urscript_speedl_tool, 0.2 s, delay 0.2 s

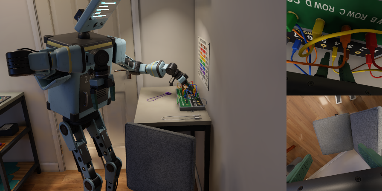R -201 390 1096, 0 100 0, 53 0 85, 110. L 324 570 1811, 69 73 -3, 6 -1 100, 22. Base. Camera 637, -2 32 95, 100 6 0

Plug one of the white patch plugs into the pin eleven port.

speedl(in_tool([0.000, 0.000, 0.000, 0.00, 0.00, 0.00]), a=5) # right
rq_move(0) # right
speedl(in_tool([-0.063, -0.138, -0.148, 0.01, -0.04, 1.32]), a=5) # left
rq_move(205) # left
set_base([0.000, 0.000, 0.00])
